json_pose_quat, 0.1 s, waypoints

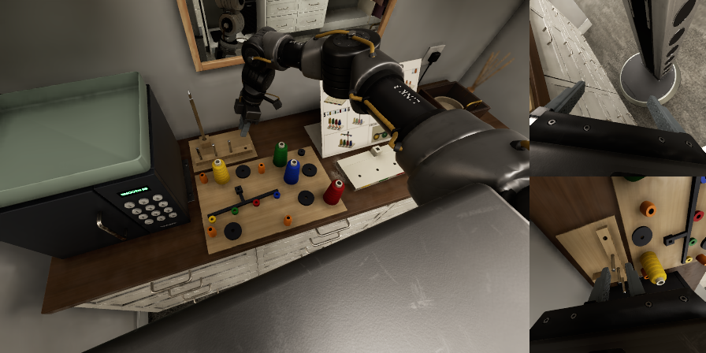R 667 -164 1056, 3 30 -95, -99 15 2, 27. L 123 202 910, -9 -66 -75, -57 65 -51, 110. Base. Head -22 57. Camera 115 -26 1624, 50 -20 -84, -37 -93 0
{"right": {"position": [0.667, -0.164, 1.056], "rotation": [0.110, -0.645, 0.749, 0.105], "gripper": 0.027}, "left": {"position": [0.123, 0.202, 0.910], "rotation": [0.145, 0.266, -0.896, 0.326], "gripper": 0.110}, "base": [0.000, 0.000, 0.000], "head": [-0.383, 0.997]}

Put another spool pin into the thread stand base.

{"right": {"position": [0.680, -0.137, 1.046], "rotation": [0.124, -0.621, 0.767, 0.105]}, "left": {"position": [0.123, 0.202, 0.911], "rotation": [0.146, 0.267, -0.896, 0.324]}, "head": [-0.365, 0.995]}
